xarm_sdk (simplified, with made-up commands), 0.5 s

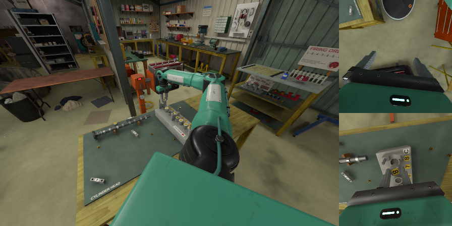R 453 -780 180, 0 -1 -100, -51 -86 1, 29. L 378 296 574, -1 0 -100, -57 82 1, 110. Base. Head -66 38. Camera 89 -80 663, 32 -71 -62, -91 -41 0
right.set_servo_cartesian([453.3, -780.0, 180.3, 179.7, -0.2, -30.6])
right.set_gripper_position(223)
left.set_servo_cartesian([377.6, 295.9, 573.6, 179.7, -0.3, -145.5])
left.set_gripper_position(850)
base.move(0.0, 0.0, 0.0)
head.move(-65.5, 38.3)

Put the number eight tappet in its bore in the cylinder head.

right.set_servo_cartesian([453.4, -779.3, 170.7, 179.7, -0.2, -30.6])
right.set_gripper_position(0)
left.set_servo_cartesian([377.6, 296.0, 573.6, 179.7, -0.3, -145.5])
base.move(-0.2, -0.1, 0.0)
head.move(-65.4, 38.3)
